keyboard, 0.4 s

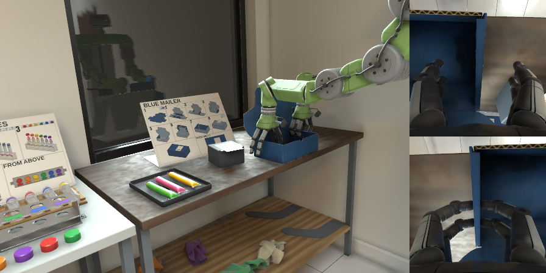R 429 375 1399, -5 100 6, -78 0 -62, 5, tips 19 -11 129, 18 10 130, -18 10 130, -18 -11 130. L 239 375 1246, -5 100 6, -79 -1 -62, 126, tips 18 73 147, 18 -72 147, -18 -72 147, -18 72 147. Base. Camera 426, -2 24 97, 100 7 0

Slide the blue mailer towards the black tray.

R> z3 thumb 0 -12 11 index 1 14 14 middle 1 15 14 ring 1 -14 14
